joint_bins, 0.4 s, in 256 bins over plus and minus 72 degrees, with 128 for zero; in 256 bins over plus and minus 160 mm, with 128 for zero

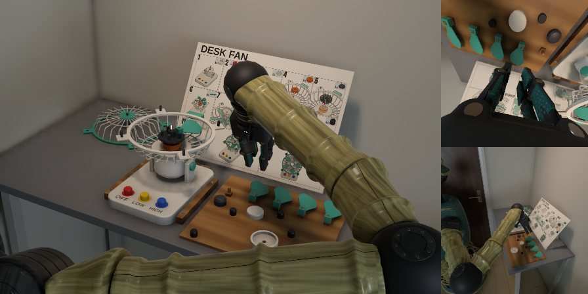R joints 150 76 46 124 -92 -80 53, 632 -434 945, 43 -7 -90, 16 99 0, 22. Torso joints 430. Camera -397 -619 1543, 84 22 -49, 28 -96 4

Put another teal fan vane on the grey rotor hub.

125 130 124 131 121 133 130 51 128
